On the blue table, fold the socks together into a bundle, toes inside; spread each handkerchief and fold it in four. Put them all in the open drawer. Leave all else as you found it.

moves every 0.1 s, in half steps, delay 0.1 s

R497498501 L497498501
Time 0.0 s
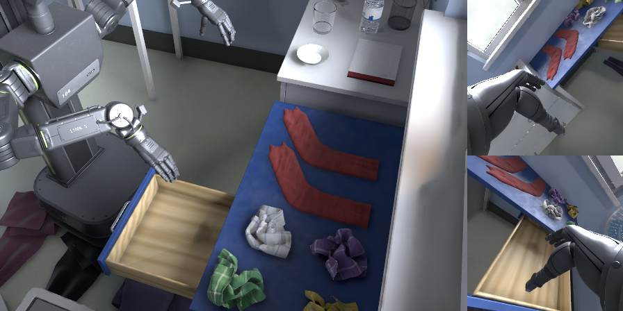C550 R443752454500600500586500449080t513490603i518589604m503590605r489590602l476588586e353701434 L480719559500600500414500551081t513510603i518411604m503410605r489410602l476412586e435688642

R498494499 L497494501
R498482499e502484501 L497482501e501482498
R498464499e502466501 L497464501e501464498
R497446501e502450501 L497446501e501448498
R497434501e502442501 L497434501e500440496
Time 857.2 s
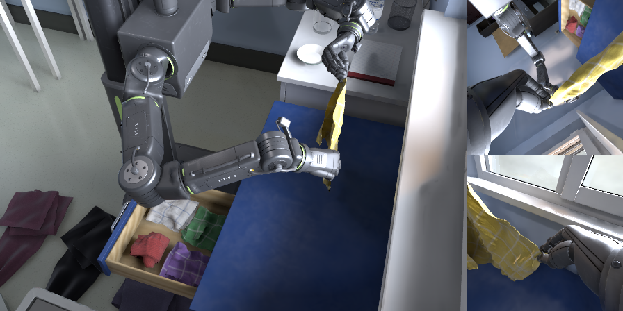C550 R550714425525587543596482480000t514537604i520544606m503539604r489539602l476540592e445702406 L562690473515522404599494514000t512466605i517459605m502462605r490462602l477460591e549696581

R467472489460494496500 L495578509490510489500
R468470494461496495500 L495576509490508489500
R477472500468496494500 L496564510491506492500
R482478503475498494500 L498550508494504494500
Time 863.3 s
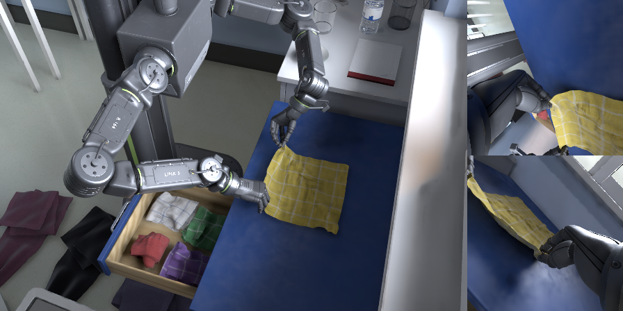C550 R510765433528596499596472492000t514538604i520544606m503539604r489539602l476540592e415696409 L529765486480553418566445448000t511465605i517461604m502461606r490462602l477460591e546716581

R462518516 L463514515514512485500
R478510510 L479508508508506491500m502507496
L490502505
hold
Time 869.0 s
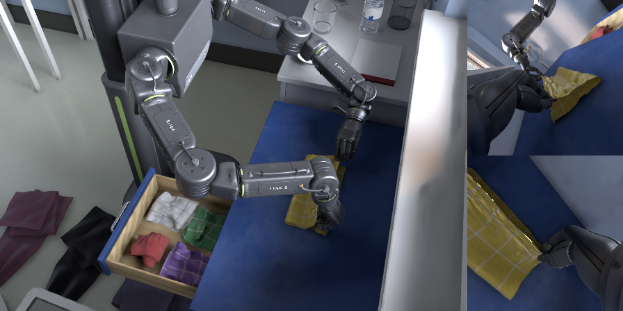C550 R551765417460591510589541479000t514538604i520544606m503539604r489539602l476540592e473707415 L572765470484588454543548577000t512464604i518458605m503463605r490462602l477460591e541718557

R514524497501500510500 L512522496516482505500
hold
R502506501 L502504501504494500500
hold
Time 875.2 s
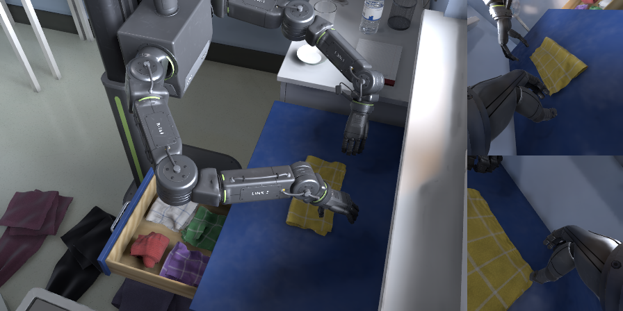C550 R560760419504600501600496505059t512503605i518576605m503575605r489576602l477577591e461707410 L579761479502600505534495594029t513482604i518440605m503440605r489439602l477438592e544703555

R494494532499456502500
R494494532500456500500
R492496532500456500500
R491496534499456502500
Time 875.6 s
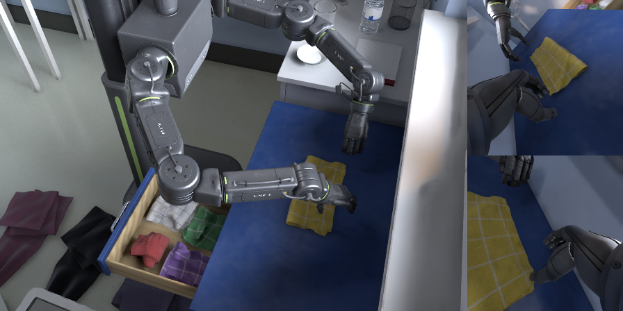C550 R560759424503600501595496530060t512503605i518576605m503575605r489576602l477575592e462708411 L579761479502600505534495594029t513482604i518440605m503440605r489439602l477438592e544703555

R491500534499456502500
R491500534499456502500e523504509
R490502536499456502500e523502509
R487502537499456502500
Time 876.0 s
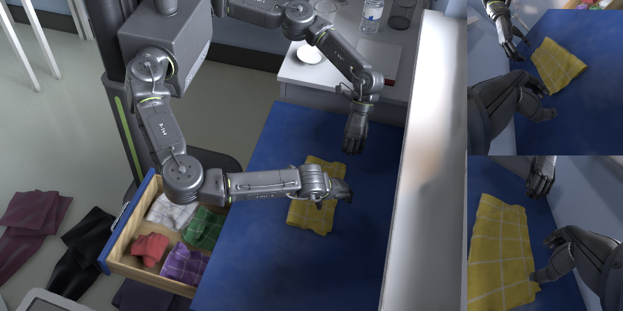C550 R558759429502600501585497553060t512503605i518576605m503575605r489576602l477575592e465709412 L579761479502600505534495594029t513482604i518440605m503440605r489439602l477438592e544703555

R487504537499456502500
R486504538499456502500
R485506540499456502500
R483508539499456502500
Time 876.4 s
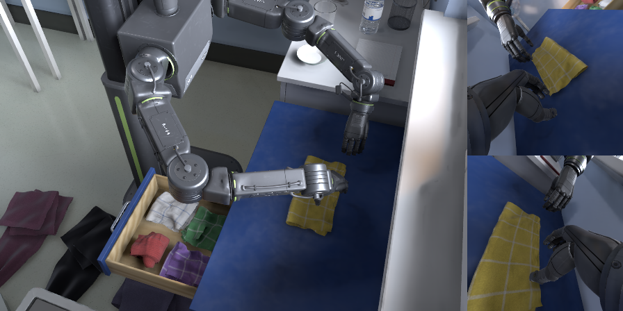C550 R556760435501600501569499572060t512503605i518576605m503575605r489576602l477575592e467710413 L579761479502600505534495594029t513482604i518440605m503440605r489439602l477438592e544703555

R484510542499456502500
R483514543499456502500
R484530542499460502500
R483548539499464502500
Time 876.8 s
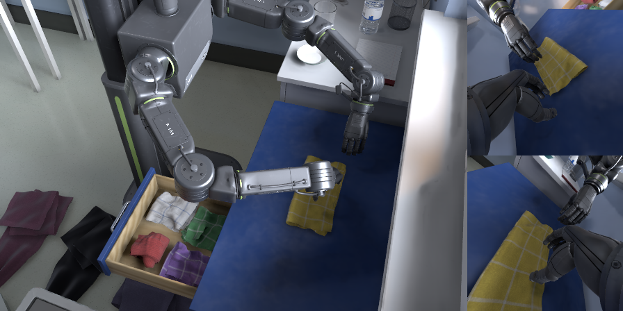C550 R554762442500600501549499587060t512503605i518576605m503575605r489576602l477575592e471712415 L579761479502600505534495594029t513482604i518440605m503440605r489439602l477438592e544703555

R486552531500474500500
R488544523500482500500
R492528514500490500500
hold
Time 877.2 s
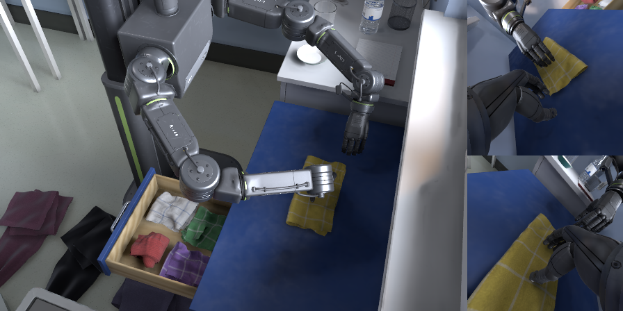C550 R552770446500600500536500593060t512503605i518576605m503575605r489576602l477575592e473716418 L579761479502600505534495594029t513482604i518440605m503440605r489439602l477438592e544703555

hold
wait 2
R499500502
R499504502
R499506502
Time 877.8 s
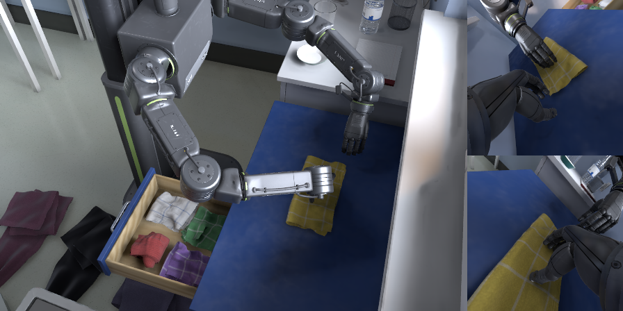C550 R552772447500600500534500594060t512503605i518576605m503575605r489576602l477575592e473717418 L579761479502600505534495594029t513482604i518440605m503440605r489439602l477438592e544703555

R498508503
R498508503
R499510502
R499510502
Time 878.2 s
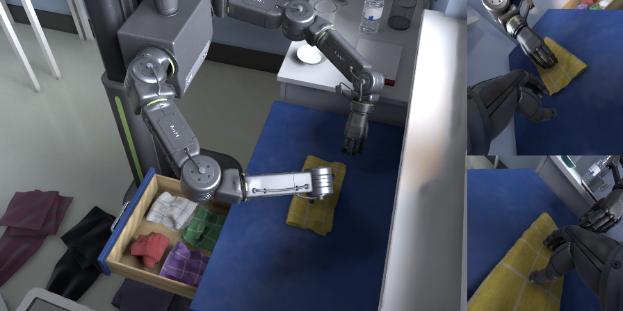C550 R552773447500600501534500594059t512503605i518576605m503575605r489576602l477575592e473717418 L579761479502600505534495594029t513482604i518440605m503440605r489439602l477438592e544703555

R499510502
hold
hold
Rt500505500i500494500m500495501r500495500l499495500
Rl499495500
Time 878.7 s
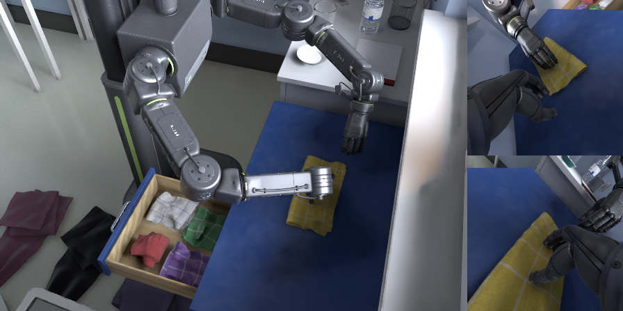C550 R552773447500600500534500594060t512502604i518576605m503575605r489576602l477575592e474717419 L579761479502600505534495594029t513482604i518440605m503440605r489439602l477438592e543703555

R498508499i500494500r500495500l500497500
R498506499t500506500i500494500m500495500r500495500l500501499
Rt500506500i500494500m500495500r500495500l499502498
R497508501r500495500l499503498
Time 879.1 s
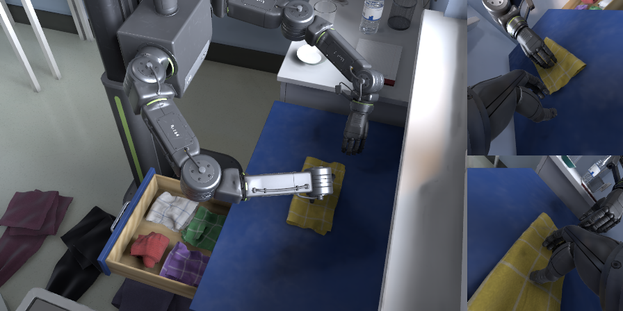C550 R552773447500600501534499594053t512504604i518570605m503571605r489570602l478568593e474718419 L579761479502600505534495594029t513482604i518440605m503440605r489439602l477438592e543703555

Rt500506500i500495500m500495500r500495500l499506498
R497506501t500506500i500495500r500495500
Rm500496500r500495500
Rt501506500i500495500m500496500r500495500
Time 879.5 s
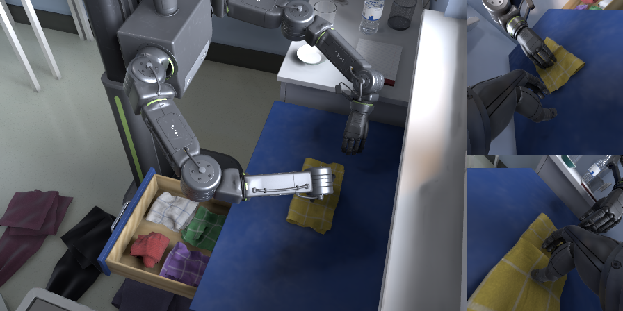C550 R552773447500600501534499594045t512508604i518565605m503566605r489564602l477574591e474718419 L579761479502600505534495594029t513482604i518440605m503440605r489439602l477438592e543703555

R497508501t501506500m500496500r500495500
Ri500496500m500496500r500495500
Rt500505500i500496500m500496500r500495500
Rt500505500i500496500m500496500r500495500
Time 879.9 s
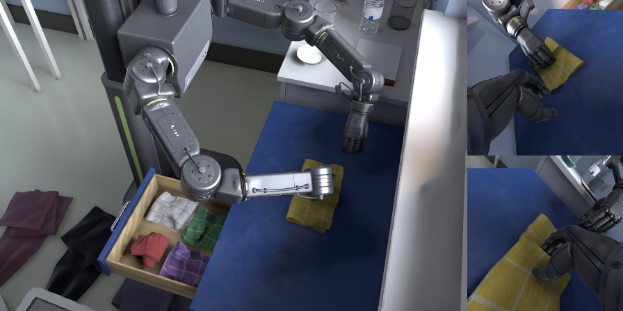C550 R552773447500600501534500594037t512512604i518562605m503561605r489558602l477575591e474717419 L579761479502600505534495594029t513482604i518440605m503440605r489439602l477438592e543703555

R498506499i500496500m500496500r500495500
Rt501505500i500496500m500496500r500495500
Ri500496500m500496500r500495500
R497508501t500505500m500496500r500495500
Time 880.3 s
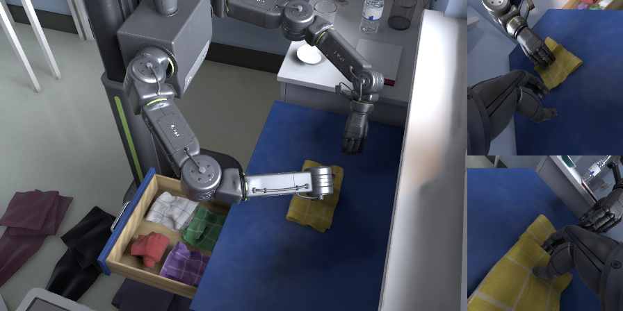C550 R552773447500600500534500594030t512514604i518557605m504557605r489552602l477575591e474717419 L579761479502600505534495594029t513482604i518440605m503440605r489439602l477438592e543703555

Rt500505500i500496500m500496500r500495500
Rm500496500r500495500
Rt500505500i500497500m500496500r500494500
R499506502t501505500i500497500m500496500r500494500
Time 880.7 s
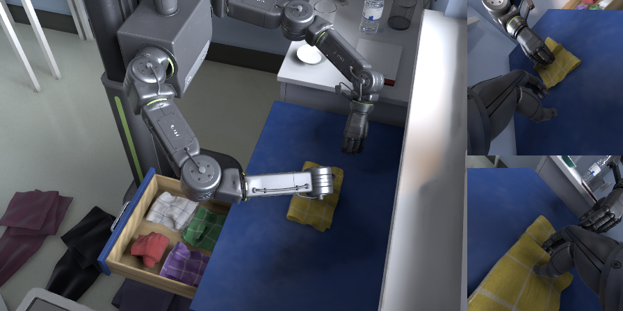C550 R552773447500600500534500594023t512517604i518553605m504552605r489546602l477575591e474717419 L579761479502600505534495594029t513482604i518440605m503440605r489439602l477438592e543703555

Rt501505500i500497500m500496500r500494500
Rt501506500i500497500m500496500
R497508501i500497500m500496500
Rt500506500i500497501m500496501
